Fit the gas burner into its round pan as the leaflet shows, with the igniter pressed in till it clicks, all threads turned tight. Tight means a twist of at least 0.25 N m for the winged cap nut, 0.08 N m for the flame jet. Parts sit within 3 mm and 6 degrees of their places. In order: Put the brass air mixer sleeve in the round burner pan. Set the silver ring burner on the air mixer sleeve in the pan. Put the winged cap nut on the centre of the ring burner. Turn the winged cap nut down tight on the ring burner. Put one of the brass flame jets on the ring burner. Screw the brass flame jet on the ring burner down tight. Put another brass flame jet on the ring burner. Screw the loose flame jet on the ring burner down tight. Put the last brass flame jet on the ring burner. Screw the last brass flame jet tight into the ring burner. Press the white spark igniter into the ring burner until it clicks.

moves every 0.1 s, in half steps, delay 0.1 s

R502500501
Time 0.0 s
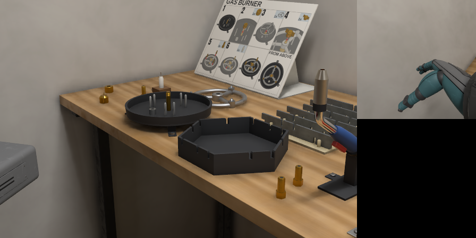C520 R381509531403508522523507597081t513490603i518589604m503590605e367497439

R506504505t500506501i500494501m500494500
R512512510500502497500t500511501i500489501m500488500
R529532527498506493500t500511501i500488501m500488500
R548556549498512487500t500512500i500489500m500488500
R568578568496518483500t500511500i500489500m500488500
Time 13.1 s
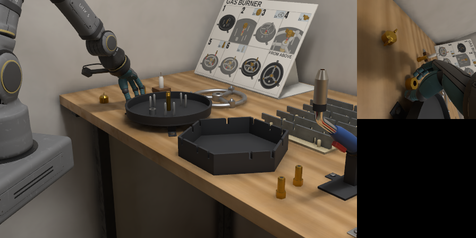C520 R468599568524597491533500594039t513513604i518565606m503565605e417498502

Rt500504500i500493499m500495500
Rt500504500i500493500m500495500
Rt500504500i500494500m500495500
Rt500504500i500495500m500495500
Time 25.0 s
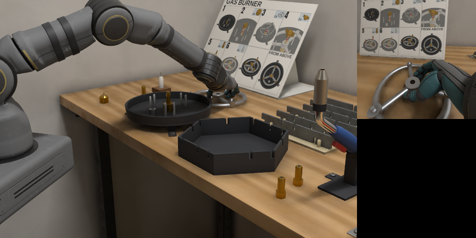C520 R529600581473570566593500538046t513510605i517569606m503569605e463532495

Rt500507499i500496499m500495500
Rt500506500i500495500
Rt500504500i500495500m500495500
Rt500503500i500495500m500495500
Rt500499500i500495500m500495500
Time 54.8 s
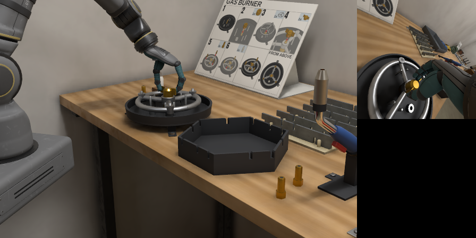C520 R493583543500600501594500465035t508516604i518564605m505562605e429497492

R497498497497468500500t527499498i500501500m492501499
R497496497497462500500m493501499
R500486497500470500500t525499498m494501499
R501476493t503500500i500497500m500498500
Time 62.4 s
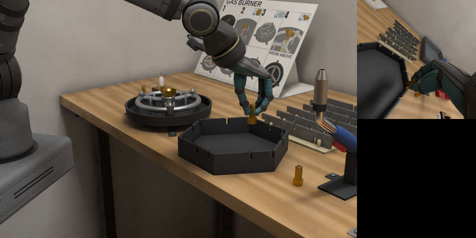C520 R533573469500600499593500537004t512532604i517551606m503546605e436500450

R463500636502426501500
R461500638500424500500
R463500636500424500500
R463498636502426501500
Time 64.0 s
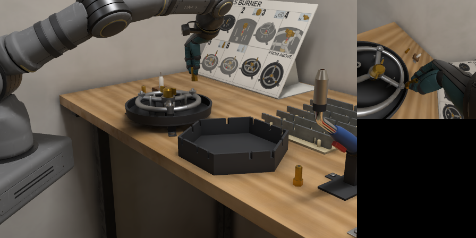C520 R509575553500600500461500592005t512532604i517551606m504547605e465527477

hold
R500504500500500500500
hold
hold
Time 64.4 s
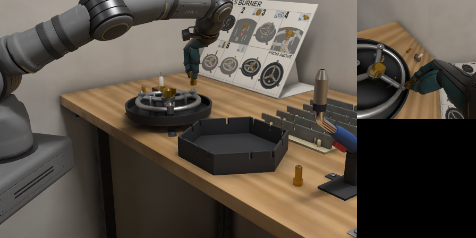C520 R509577553500600500460500592005t512532604i517551606m504547605e465527477

Rt501510497i500490496
hold
hold
R501500498
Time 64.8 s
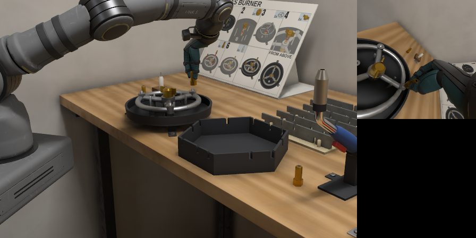C520 R509577553500600500460500592005t511531605i518550605m504547605e465527477

hold
hold
Rt503512496i499492497
hold
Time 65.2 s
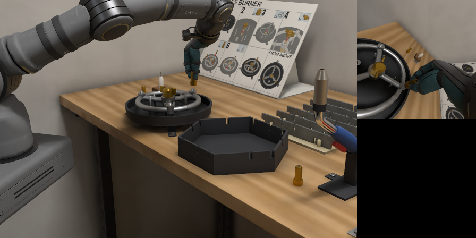C520 R509577553500600500460500592005t511531605i518549605m504547605e465527477

hold
R497498500
R497500497
R495504496
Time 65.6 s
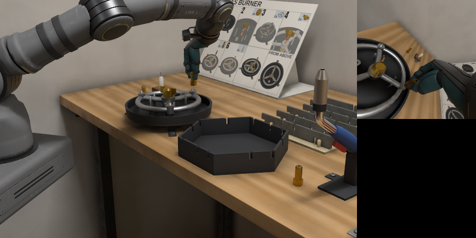C520 R509577552500600500461500592005t512531605i518550605m504547605e465527477

R497508497
R497512500
R499514502
R500512500
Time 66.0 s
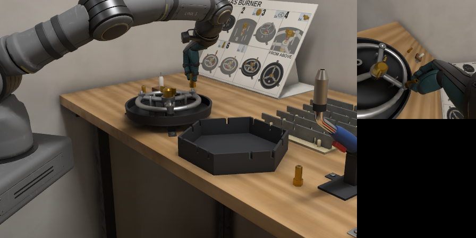C520 R509579552500600500460500592005t512531605i518550605m504547605e465527476

R500508500
hold
hold
hold
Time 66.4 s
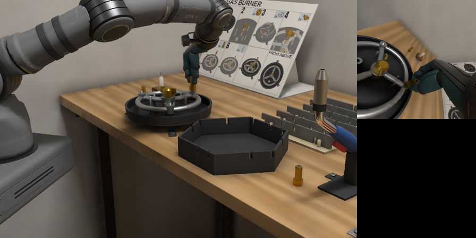C520 R509580552500600500461500592005t512531605i518550605m504547605e465527476

R497498500500522500500t504515495i499489496m500496499e496486480
R497498500500546500500t504516494i499488495m500496498
R497498500500582500500t504517494
R497500500500608500500
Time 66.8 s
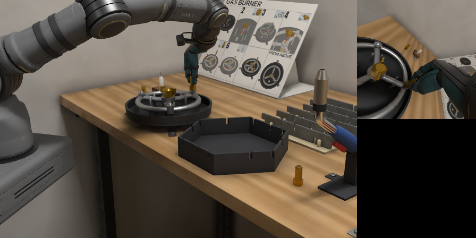C520 R509580552500600500483500598004t512531605i519549605m504546605e463522471

R494500500500624500500
R494502500500628500500
R494502500500626500500
R496502502500620500500
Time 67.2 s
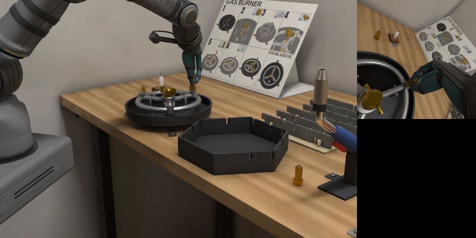C520 R508580552499600499554502584003t511532604i519549605m504547605e447504477

R496500502501618498500
R497498503501618498500t507515494m500495498
R499498504501622498500e449504588
R500498503500626497500
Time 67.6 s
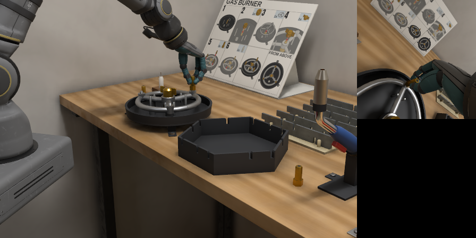C520 R508580552498600500596502529003t511533604i519550605m503546605e433499494

R502498504498630496500t506514495i497486495
R502498504498632496500
R502498504497632497500m500498500
R503498503498632499500
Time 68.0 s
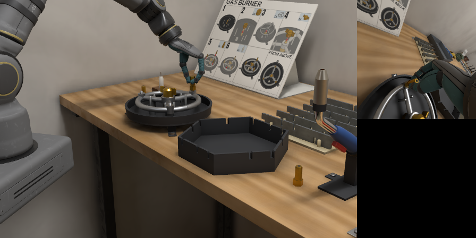C520 R508580553499600501588501453003t513532605i517550605m503544604e433507508

R500500503498622499500
R500500503498606499500t504517494m501500500
R500500503497578500500t502509498i500493498m500501500
R500500500499548502500t500499500i500499500m500500499
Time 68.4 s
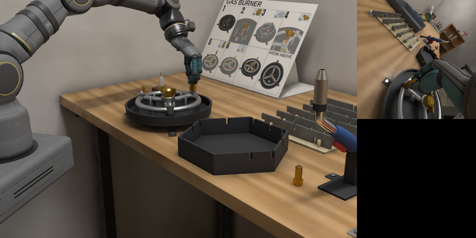C520 R508580553500600500538500407004t513531605i517551606m503544605e441526519

R500500500500524500500i500501500m500501500
R500500500500510500500t500498500m500502500
R500500500t500498499i500501499m500503500
Rt500497500i500502499m500503500
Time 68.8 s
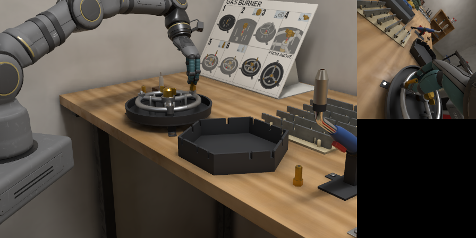C520 R508580553500600500531500405008t513529605i517553606m503546604e444531520

Rt500495500i500505500m500509501
Rt500496500m500509501
R500500500500496500500i501501500m500506500
R500498500500476500500i501498500m500501500
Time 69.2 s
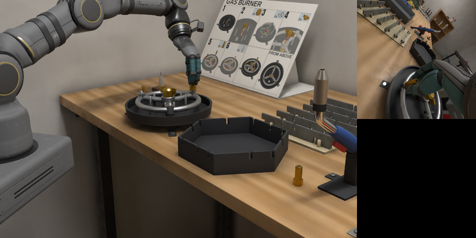C520 R508580553500600500532500405019t513525605i518557605m503555605e444531520

R500498500500452500500i500496500
R498498499500418500500i500497500
R497498497500394500500e448386440
R497498497500378500500
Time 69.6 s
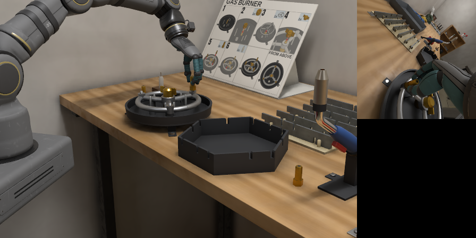C520 R508580553500600500573500432017t513525605i518554605m503554605e436516515

R498500496500374500500
R497500497500372500500
R498502496502374501500
R498500499502374501500
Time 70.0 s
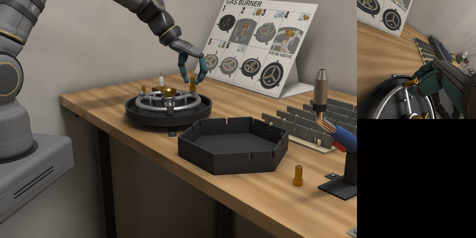C520 R508580552500600500600500493017t513525605i518554605m503554605e431502501

R501502498502374501500
R503500500500378500500
R504500498501380498500
R506500500503380500500
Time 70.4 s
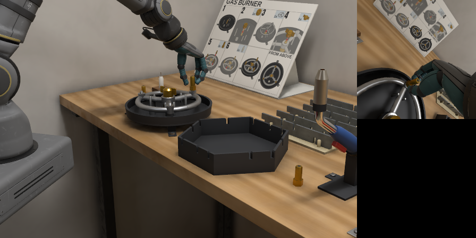C520 R508581552500600498572502569017t513525605i518554605m503554605e438499486

R506496500504378501500t500503500m500498500e613568389
R507492501506374502500t500505500m500495500
R506490500506374502500t500505500
R506494500505388504500t500505500m500495500
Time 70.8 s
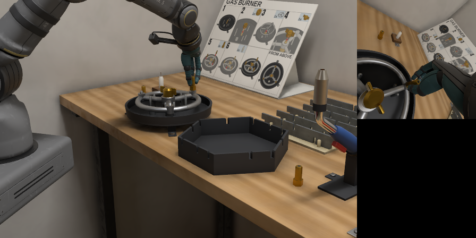C520 R508580552501600499506501600011t513529605i518554605m503550605e456513471

R504498498503408503500m500495500
R501500498502436501500t500500499m500495500
R500502500502464501500t500503499i500499500m500499500
R498502499500502503500t500510497i500495498m501498498
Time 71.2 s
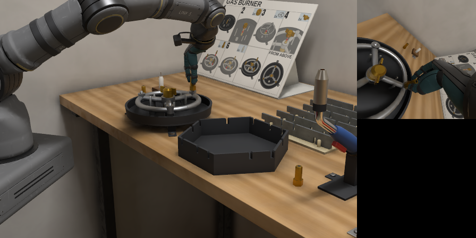C520 R509580552501600500471500596008t513529605i518553605m503547606e464524473

R500500497499536502500t500511497i500494498
R498500499499574502500t500508498i500496499
R497500500500602500500t501508497m500496498
R494502500500620500500t501510497i499495499m500495498
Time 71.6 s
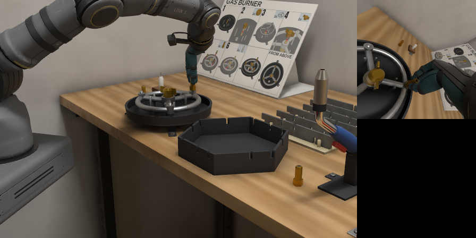C520 R508580552500600499514501599006t513531604i518551605m503548605e458516470

R496502499500626500500t501512496i499494498
R497502500500622500500t502513496i499493498m500494498
R497502500500618500500t502514495i499492497m501493497
R499500502500616500500i499491497
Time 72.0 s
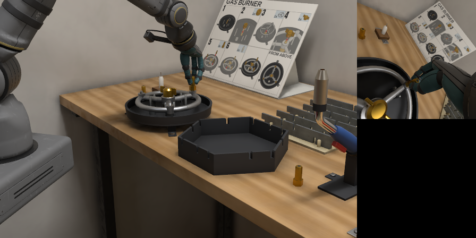C520 R508581552499600499571501571004t513533604i518552605m503547605e441500483

R500498503501618498500i499490496e430490595
R500498503500622497500
R502498504498626496500
R502498504497628497500
